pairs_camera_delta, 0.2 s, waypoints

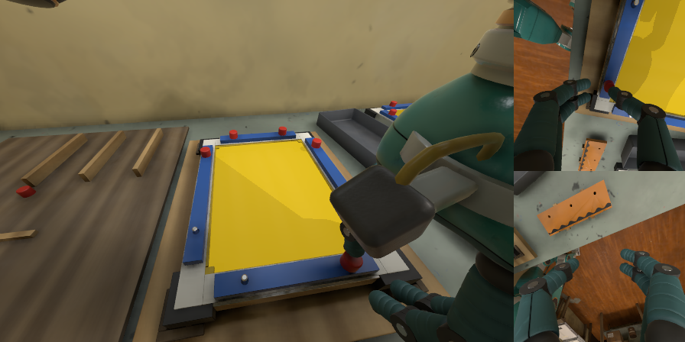R 465 -2 67, 0 75 66, 98 13 -15, 60, tips 0 -39 145, 12 38 146, -12 38 146. L 102 84 148, 0 75 66, -32 -62 72, 25, tips 0 21 145, 12 -20 146, -12 -20 146. Base. Head 12 41. Camera 246, 0 -75 -66

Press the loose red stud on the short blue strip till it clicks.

R: position x=+0 y=+0 z=+0 grip=+1 thumb thumb_x=+0 thumb_y=+0 thumb_z=+0 index index_x=+0 index_y=+0 index_z=+0 middle middle_x=+0 middle_y=+0 middle_z=+0 | L: position x=+2 y=+5 z=-3 rotation rx=-0.5 ry=+0.0 rz=+0.1 grip=-1 thumb thumb_x=+0 thumb_y=+0 thumb_z=+0 index index_x=+0 index_y=+1 index_z=+0 middle middle_x=+0 middle_y=+1 middle_z=+0 | base forward=+0 left=+1 turn_left=-0.1 | head pan=+0.1 tilt=-1.0
